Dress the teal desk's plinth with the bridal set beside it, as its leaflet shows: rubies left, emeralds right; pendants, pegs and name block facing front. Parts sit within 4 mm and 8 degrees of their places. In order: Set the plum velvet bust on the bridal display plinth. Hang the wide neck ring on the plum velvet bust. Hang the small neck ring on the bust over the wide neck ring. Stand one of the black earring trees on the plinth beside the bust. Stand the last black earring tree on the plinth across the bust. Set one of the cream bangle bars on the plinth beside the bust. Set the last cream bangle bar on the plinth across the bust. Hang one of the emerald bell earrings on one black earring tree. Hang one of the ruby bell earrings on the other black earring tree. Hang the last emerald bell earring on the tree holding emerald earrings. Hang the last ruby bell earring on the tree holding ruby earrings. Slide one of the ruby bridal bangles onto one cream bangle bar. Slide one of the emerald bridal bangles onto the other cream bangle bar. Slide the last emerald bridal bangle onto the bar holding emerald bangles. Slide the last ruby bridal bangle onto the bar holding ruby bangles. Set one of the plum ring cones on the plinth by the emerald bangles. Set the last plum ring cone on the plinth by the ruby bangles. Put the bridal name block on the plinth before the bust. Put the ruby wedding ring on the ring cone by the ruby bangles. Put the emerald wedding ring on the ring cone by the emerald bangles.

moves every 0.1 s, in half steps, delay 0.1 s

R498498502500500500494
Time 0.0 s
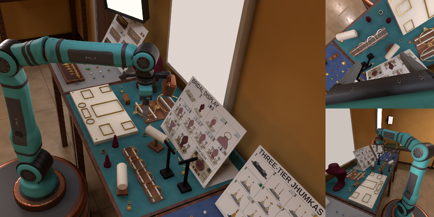C537 R493707529500600500489500599110

R497492512500498500500
R497482530500494500500
R497474562500490500500
R496472598500488500500
R497476627500486500500
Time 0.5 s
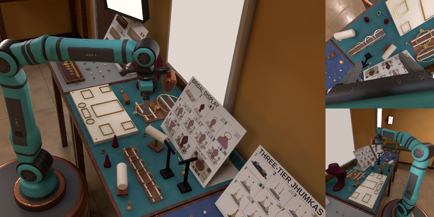C537 R493703538500600500485500599104

R496480645500484500500
R495486652500484500500
R495488654502484498500
R495492653502484499500
R496492654502482499500
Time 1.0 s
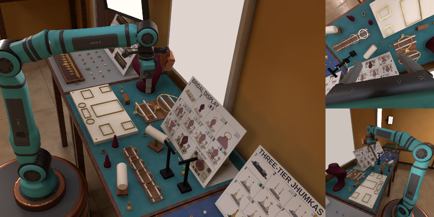C537 R492700571500600499473501596104

R498494653502482501500
R498494654502484501500
R498498654502484501500
R496500654502484501500
R497500654502482501500
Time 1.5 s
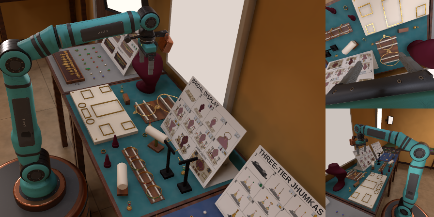C537 R492700604500600499460501592104

R497502653502484501500
R498502653503484499500
R496504652503484499500
R497506652503484499500
R498508652502484501500
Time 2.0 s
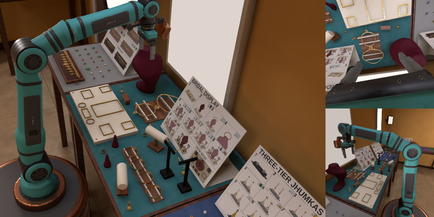C537 R491701638501600499449501586104

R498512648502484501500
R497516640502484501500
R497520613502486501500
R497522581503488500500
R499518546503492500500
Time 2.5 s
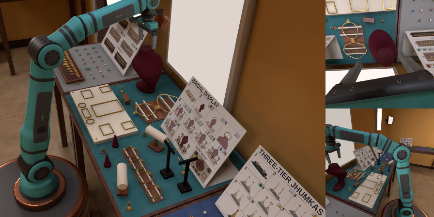C537 R491705667500600499440501580104

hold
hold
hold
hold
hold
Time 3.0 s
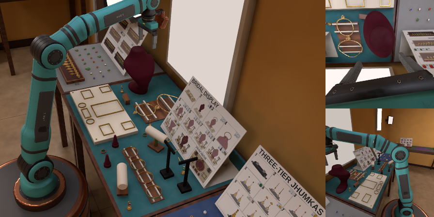C537 R491706669500600500438500579104

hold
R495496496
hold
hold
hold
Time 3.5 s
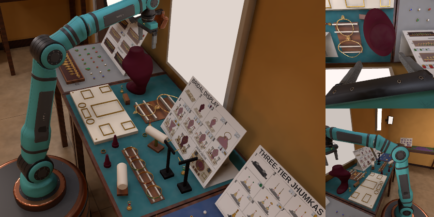C537 R491706669500600500438500579104

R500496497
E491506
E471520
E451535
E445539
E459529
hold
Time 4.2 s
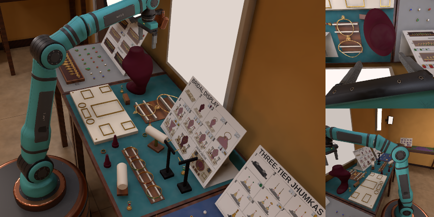C537 R491706669500600500438500579104

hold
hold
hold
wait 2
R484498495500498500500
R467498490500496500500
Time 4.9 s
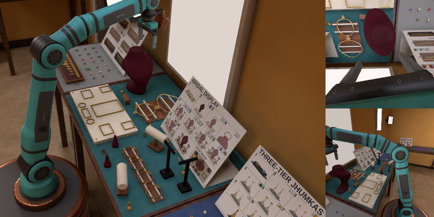C537 R491706669500600500438500579104

R445496482500494500500
R435494479500494500500
R438496481500494500500
R453498484
R472498489
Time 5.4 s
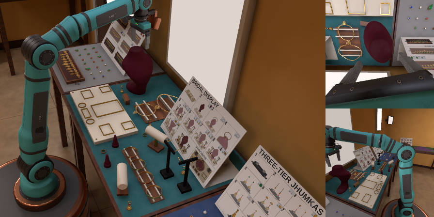C537 R480706666500600500435500576104

R487498494500498500500
hold
hold
hold
hold
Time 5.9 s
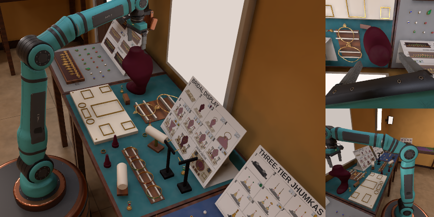C537 R478706665500600500434500575104

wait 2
R500512497
R500526497
R498542496
R498546496
R498540496
R498528499
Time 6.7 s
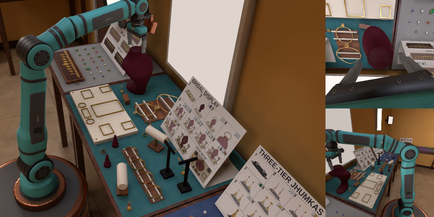C537 R478713665500600500434500575104

R498514499
hold
hold
hold
R497496497500500500460
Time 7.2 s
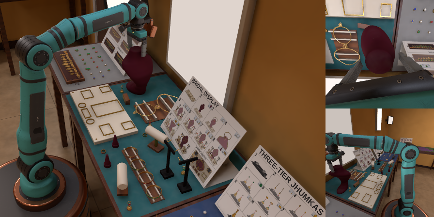C537 R478716665500600500434500575104

R497498497500500500460
R497498497500500500460
R500498497500500500460
R500498497500500500490
R500498497500500500490
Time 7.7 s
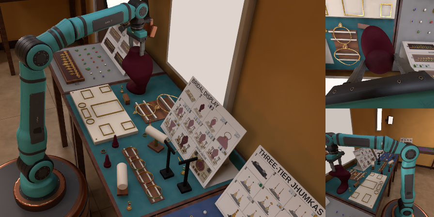C537 R478716665500600500434500575078

R497498497501500498490
hold
hold
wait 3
R500484497
R500468497
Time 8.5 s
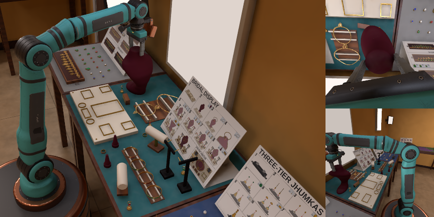C537 R478716665500600500434500575078

R498444496500508500500
R495428493500518500500
R490420487500530500500
R486422479500536500500
R481432469500542500500
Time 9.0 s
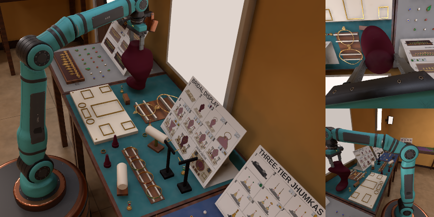C537 R477704664500600500444500583078

R477442462500542500500
R474456456499542497500
R472462452499542497500
R470472450499542497500
R468478448500542500500
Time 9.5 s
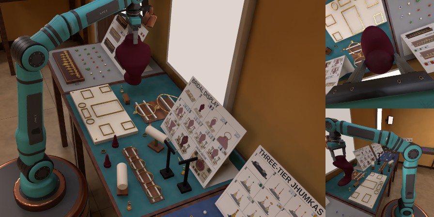C537 R472694655500600500473500596078

R468484447500542500500
R467488446500542500500
R468492444500542500500
R468496445498542500500
R469498445498542500500
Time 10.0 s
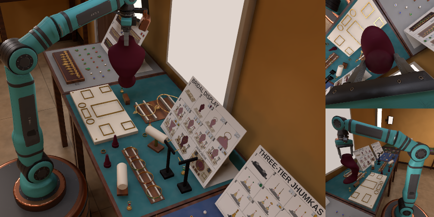C537 R465692644500600500506500600078

R469500447498542500500
R467504446500542500500
R467506446500542500500
R467508445499544498500
R467510446497544499500
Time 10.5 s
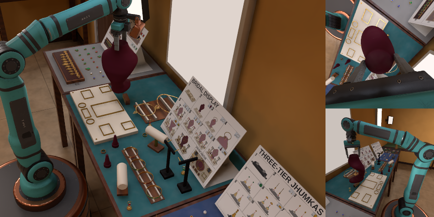C537 R459694632500600500538500593078

R467512447498542501500
R469514446500542500500
R469518446500542500500
R469518446500542500500
R468522449498542501500
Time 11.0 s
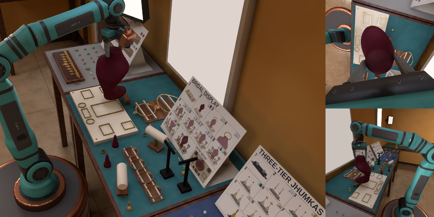C537 R452698621500600500566500575078

R470524451499542501500
R473528456497540500500
R476528463500538500500
R484524474500530500500
R489518484500524500500
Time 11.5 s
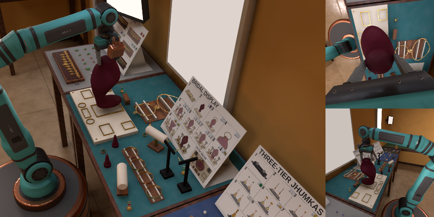C537 R446705611500600500586500551078

hold
hold
hold
hold
R498496499499500502500
hold
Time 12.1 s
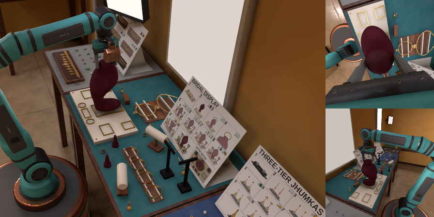C537 R446707610500600500590500544078

R494502499
R492506498
R490510497
R495512497
R496512498
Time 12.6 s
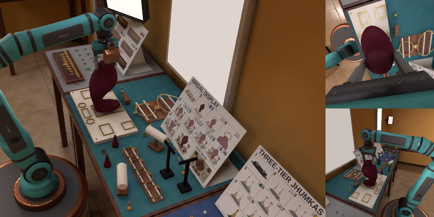C537 R445709610500600500590501544078

R498512499
hold
hold
hold
hold
R498500499500502500522
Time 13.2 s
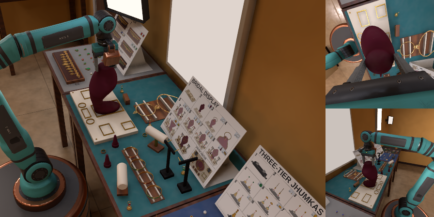C537 R445711610500600500590501544078

hold
hold
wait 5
R497498501
hold
hold
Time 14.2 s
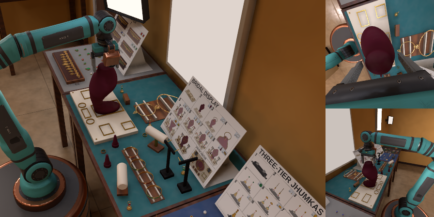C537 R445711610499600500590501543100

hold
R498482499
R498464499500498500500
R507442495498492499500
R523436489498482499500
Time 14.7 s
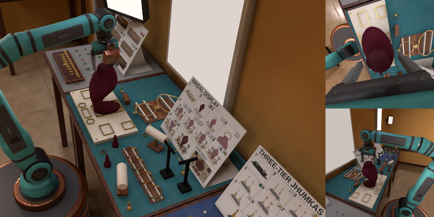C537 R445707610500600499590501545100

R556452481495466497500
R587482476494450494500
R610524480491438492500
R617556486491430491460
R614582495491428489460
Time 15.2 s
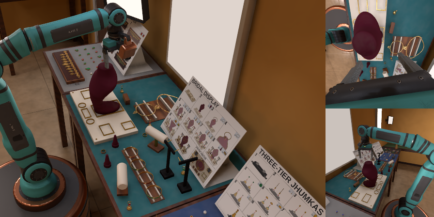C537 R463705606504600495567501574090

R610594503494428487460
R604602511495430486477
R601604516498430488500
R596608522497430488500
R592610526500430485500
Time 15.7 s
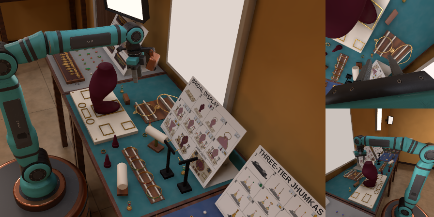C537 R487727608514599497519501598045

R585614530501432485500
R579614533503434486500
R571612533502438488500
R559604531503444488500
R540584523504454491500
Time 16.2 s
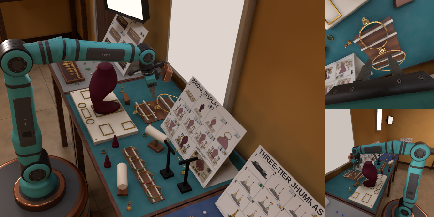C537 R505751615522597506471500596045

R522562515504466493500
R510534508
R503514503501492498500
hold
hold
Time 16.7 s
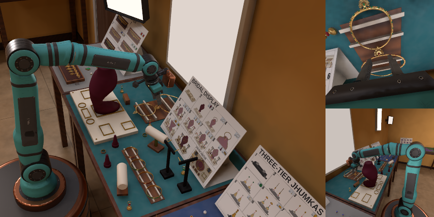C537 R508760618523597511456500590045

hold
R498514499498500499500
R498528499
R498544499
R498548499499502497500
R498542499
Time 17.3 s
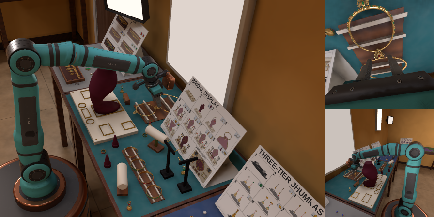C537 R508765618523597510456501590045

R498530499
R498514499
hold
hold
R499498497500500500460
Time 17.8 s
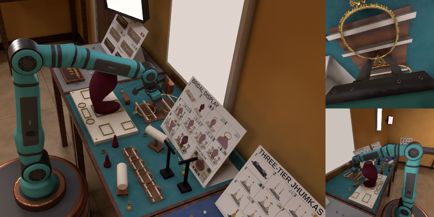C537 R508771618524596510457502590045

R499498497500500500460
R499498497500500500465
hold
R498498499
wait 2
R507490503
R514480507
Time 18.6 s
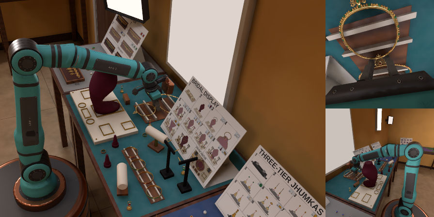C537 R508771618524596510457502590032

R518458509
R514440507
R507430503
R502438501
R498460499
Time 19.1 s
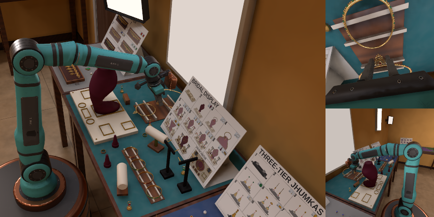C537 R511761619524597510457502590032

hold
hold
hold
R491480496501500498500
R483460494502500496500
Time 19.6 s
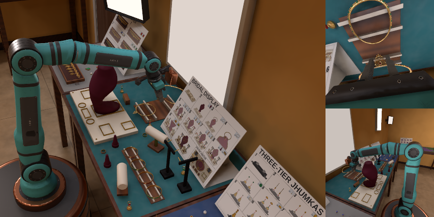C537 R511757619524597510457502590032

R468428489503500495500
R454408485504498491500
R442392481507498490500
R432382480508500488500
R426382479509500487500
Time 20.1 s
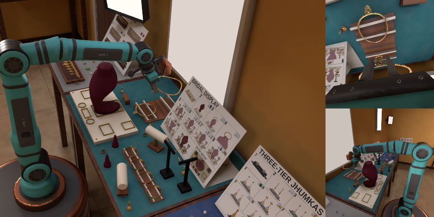C537 R501738616530594513456501590032

R419384478507500486500
R413390478508500484500
R407394477508500484500
R400402476511498483500
R395408474510498483500
